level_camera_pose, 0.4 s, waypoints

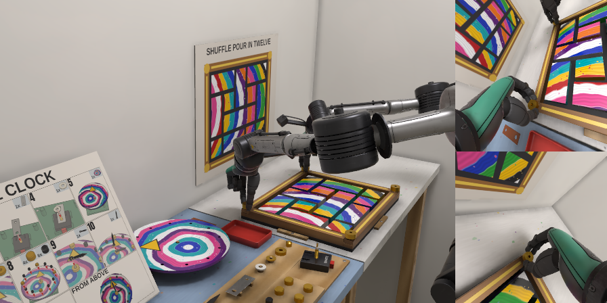R 248 528 1455, 0 100 3, 3 -3 100, 18, tips 15 30 124, 24 63 126, 6 64 125, -10 41 57, -22 42 51. L 59 530 1173, 0 100 2, 11 2 -99, 17, tips 15 -32 124, 24 -63 125, 6 -65 125, -10 -42 56, -22 -42 51. Base. Camera 574, 0 32 95, 100 -1 0
R562632614500600503503497600018t500500500i500500500m500500500r500500500l500500500 L515633543500600502511502401017t500500500i500500500m500500500r500500500l500500500 B500500500

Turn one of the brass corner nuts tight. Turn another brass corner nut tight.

R562632614501600503544497590003t501509498i499494498m500496498r500501499 L515632543502600503467503406003t499490497i499504499m500506497l500500501
